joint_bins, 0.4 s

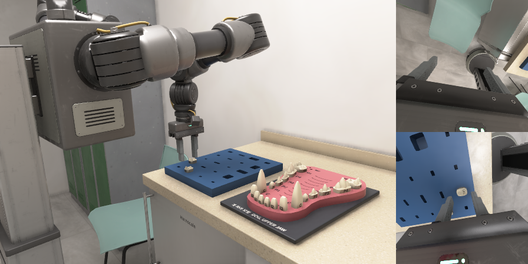R joints 98 6 -109 122 -71 -2 119, 379 -62 85, 0 0 -100, -100 7 0, 43. L joints -23 130 19 118 -63 27 140, 414 457 268, 0 0 -100, 0 -100 0, 110. Torso joints 812. Base. Camera -233 -853 400, 62 75 -23, 76 -65 -5

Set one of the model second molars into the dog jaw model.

123 127 125 125 129 123 124 100 128 128 128 128 128 128 128 255 128 128 128 128
